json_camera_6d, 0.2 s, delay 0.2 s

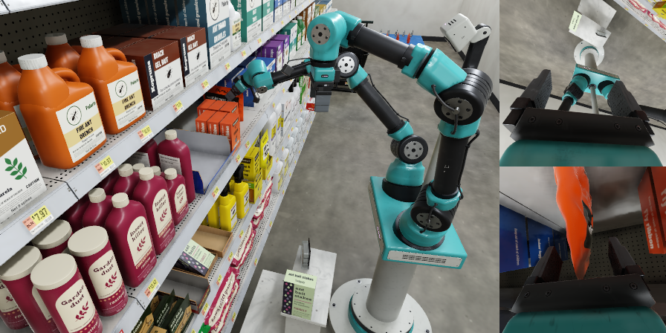R -82 -360 1692, -63 43 65, -44 50 -75, 78. L 200 -191 981, 1 84 55, 4 -55 84, 94. Camera 1212, -1 -84 -54
{"right": {"position": [-0.082, -0.360, 1.692], "rotation": [0.645, 0.754, 0.127, -0.437, 0.500, -0.747], "gripper": 0.078}, "left": {"position": [0.200, -0.191, 0.981], "rotation": [-0.999, -0.008, 0.038, 0.036, -0.547, 0.836], "gripper": 0.094}}

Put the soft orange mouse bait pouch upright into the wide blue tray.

{"right": {"position": [-0.081, -0.360, 1.692], "rotation": [0.644, 0.754, 0.128, -0.437, 0.500, -0.747], "gripper": 0.029}, "left": {"position": [0.200, -0.191, 0.981], "rotation": [-0.999, -0.008, 0.038, 0.036, -0.547, 0.836], "gripper": 0.094}}
